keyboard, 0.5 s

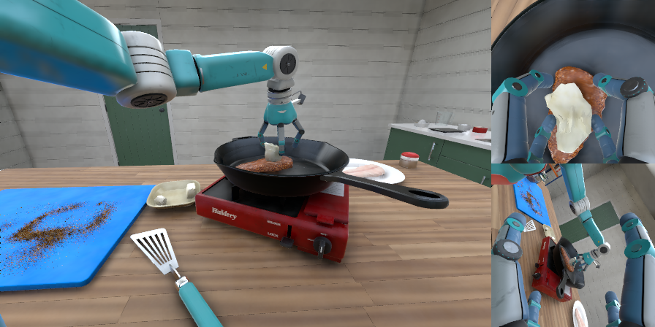R 223 -24 -9, -73 7 68, 64 -31 71, 126, tips 0 -73 123, 72 0 123, 0 72 123, -72 0 123. L 100 147 563, 12 96 24, 99 -9 -11, 64, tips 0 39 123, 38 0 123, 0 -38 123, -38 0 123. Camera 1270, 0 34 94, 100 0 0

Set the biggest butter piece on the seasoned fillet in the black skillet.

L> f5 x2 ring 0 0 1
